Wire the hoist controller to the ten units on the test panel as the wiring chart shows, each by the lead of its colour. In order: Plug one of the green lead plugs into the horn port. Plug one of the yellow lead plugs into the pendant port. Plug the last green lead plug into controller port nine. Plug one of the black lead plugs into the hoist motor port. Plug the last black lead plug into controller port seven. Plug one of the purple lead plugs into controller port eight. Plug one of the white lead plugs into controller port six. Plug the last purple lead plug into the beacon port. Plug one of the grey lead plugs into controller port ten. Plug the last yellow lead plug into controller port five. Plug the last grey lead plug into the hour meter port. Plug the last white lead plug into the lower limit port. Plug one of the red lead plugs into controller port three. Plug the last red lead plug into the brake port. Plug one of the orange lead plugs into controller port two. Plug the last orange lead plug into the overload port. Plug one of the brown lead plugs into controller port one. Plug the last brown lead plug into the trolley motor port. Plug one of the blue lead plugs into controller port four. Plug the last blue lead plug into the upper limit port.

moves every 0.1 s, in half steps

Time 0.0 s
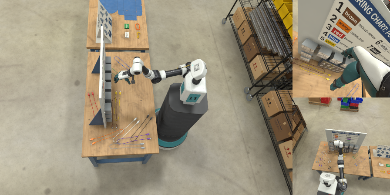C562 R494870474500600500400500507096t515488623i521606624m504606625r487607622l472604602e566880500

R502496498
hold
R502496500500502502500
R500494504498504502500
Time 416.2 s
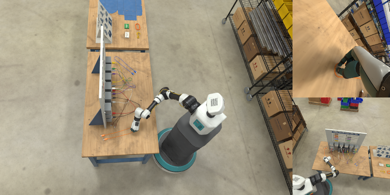C562 R529988413474597499502500400000t515537624i516556625m506544574r490540566l478539560e599930486

R572500493i500501500
R571500491
R569500492
R569500492
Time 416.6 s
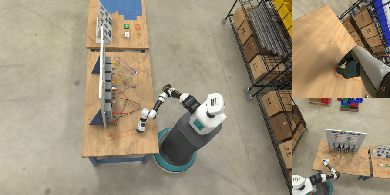C562 R542988412474597499502500400000t515537624i516556625m506544574r490540566l478539560e606928492

R566500494i500501501
R560500493
R552500494
R546500495i500501500
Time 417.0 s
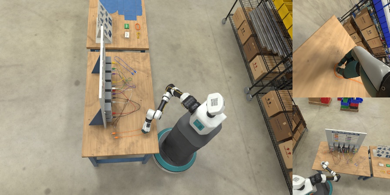C562 R555988411474597499502500400000t515537624i516557626m506544574r490540566l478539560e614928495

R532500496
hold
hold
R500500498
hold
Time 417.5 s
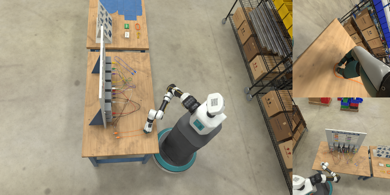C562 R558988410474597499502500400000t515537624i516557626m506544574r490540566l478539560e617929496

R498484498t500488500i499514500
R492460499i499516499
R481448496498508500500i499511499
R471454491494520499500i500502500
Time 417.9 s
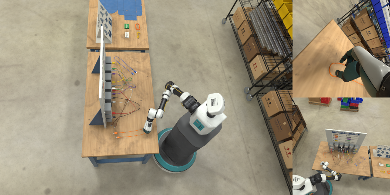C562 R556981411474597499500499400016t515527624i515571625m506544574r490540566l478539560e610921500

R460470489489534495500i500498501
R452482486485544494500
R450492488483548494500
R448494488483550496500
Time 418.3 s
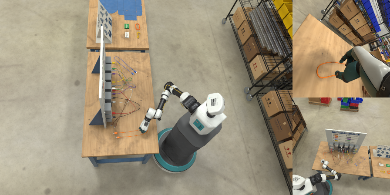C562 R548977409477597497475492404016t515525624i515569626m506544574r490540566l478539560e610924497

R450494490483550496500
R451494492481552496500
R453496494481550496500
R453496494481550496500
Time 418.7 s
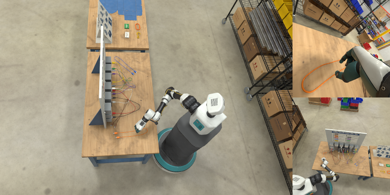C562 R536977407480598491438480424016t515525624i515569626m506544574r490540566l478539560e615935489

R453496496481550496500
R455496495479550496500
R455496497479550496500
R457496497479550496500
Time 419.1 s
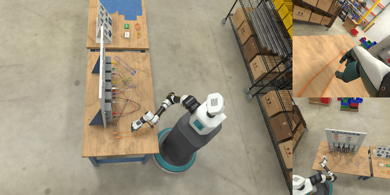C562 R527976406479596484415474454016t515525624i515569626m506544574r490540566l478539560e617943479

R457496497479550496500
R459496497480550498500
R459496497480550498500
R461496497478550501500
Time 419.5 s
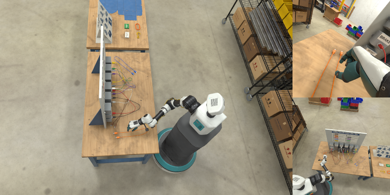C562 R517976406474594478404472491016t515525624i515569626m506544574r490540566l478539560e617949467

R463496496478550501500
R466498498478550501500
R465496496478550501500
R467496496478550503500
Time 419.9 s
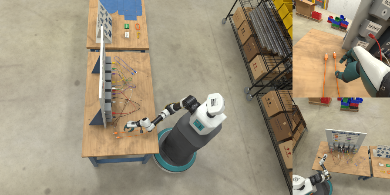C562 R509975405465590474408474530016t515525624i515569626m506544574r490540566l478539560e615952454

R469496496478550503500
R469498496478550503500
R471498495478548505500
R473496495479548507500
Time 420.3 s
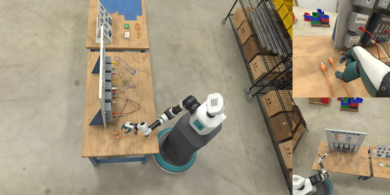C562 R503975405455586473423479560016t515525624i515569626m506544574r490540566l478539560e611953442

R477496495479550507500
R477496495479550507500
R479496494479548507500
R481496492479548509500
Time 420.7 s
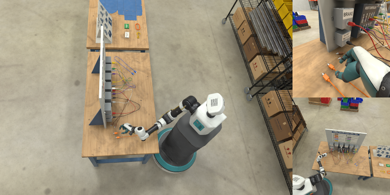C562 R497975404443579479451487586016t515525624i515569626m506544574r490540566l478539560e605951430

R483498494481546508500
R487502493483542510500
R491516495487530508500
R498536498492516503500
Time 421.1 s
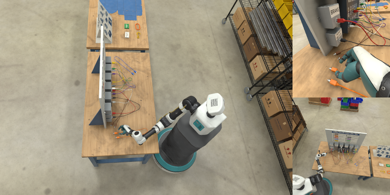C562 R493976403432573489482499598016t515525624i515569626m506544574r490540566l478539560e600947421

R500538500
R502518500500502500500
hold
R504496500
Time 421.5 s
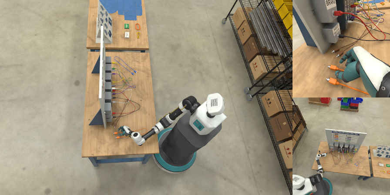C562 R492982403432572490485500599016t515525624i515569626m506544574r490540566l478539560e599947420

hold
R500500500498500502500
R492504499
R486510500
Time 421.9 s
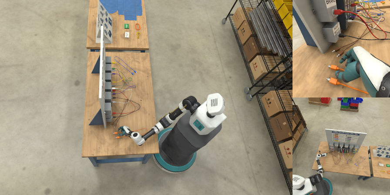C562 R492983403431572490486500599016t515525624i515569626m506544574r490540566l478539560e599946419

R484512500
R486514500
R486510500
R488508499
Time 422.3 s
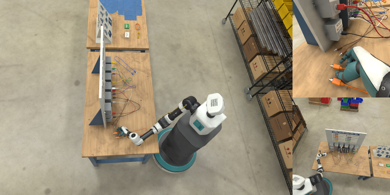C562 R487987403431572490486500599016t515525624i515569626m506544574r490540566l478539560e595944418

R490508499
R494504499
hold
hold
hold
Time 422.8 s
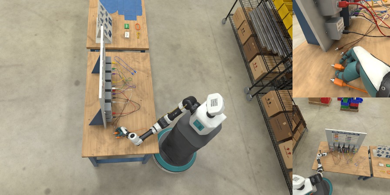C562 R486988403431572490485500599016t515525624i515569626m506544574r490540566l478539560e594943417

Rt500505500i500494500
hold
Rt500505500i500493500
Rt500504500i500493500
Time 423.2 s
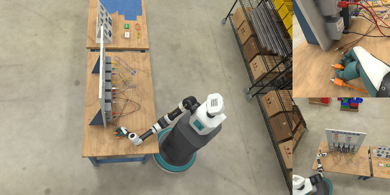C562 R486988403431572490485500599009t515530624i515563626m506544574r490540566l478539560e594943417

Rt500504500i501493500
Rt500504500i501493499
Rt500503499
Rt501508497i502490496m500500498r500500498l501501498
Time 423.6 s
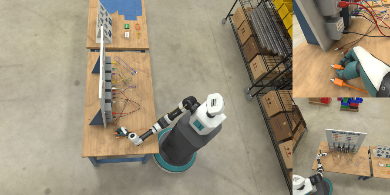C562 R486988403431572490485500599005t515532625i516558626m506544574r490540566l478539560e594943417

Rt501514495i502486494m500500497r500500497
Rt501515495i502486494m500500497r500500497l501500497
Rm500500497r500500497l501500497
Ri502486495m500500497r500500497
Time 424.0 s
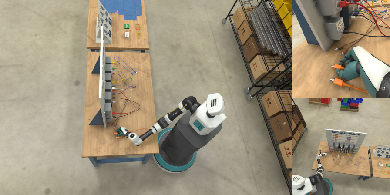C562 R486988403431572490485500599003t515532624i516557625m506544571r490540563l479539557e594943417

Rm500500497r500500497l500500498
Rm500500497r500500497l500500498
hold
R502482500t502514496m500500497r500501497l500501498
